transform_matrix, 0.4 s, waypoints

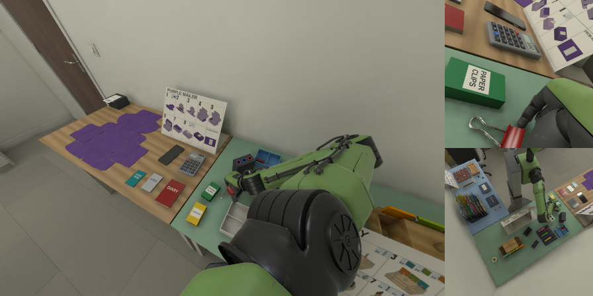R 300 -351 15, 0 0 -100, 95 -30 0, 36, tips 15 12 124, 15 81 126, 6 43 74, -10 40 66. Base. Head -49 46. Camera 103 -61 657, 46 -52 -72, -75 -66 0
matrix: 0.301 0.954 0.003 0.300 0.954 -0.301 0.005 -0.351 0.005 0.001 -1.000 0.015; gripper: 0.036; thumb: 0.015 0.012 0.124; index: 0.015 0.081 0.126; middle: 0.006 0.043 0.074; ring: -0.010 0.040 0.066
base: 0.000 0.000 0.000
head: -0.851 0.800

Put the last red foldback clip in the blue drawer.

matrix: 0.301 0.954 0.002 0.300 0.954 -0.301 0.005 -0.351 0.005 0.001 -1.000 0.014; gripper: 0.025; thumb: 0.015 0.019 0.124; index: 0.015 0.074 0.126; ring: -0.010 0.040 0.065
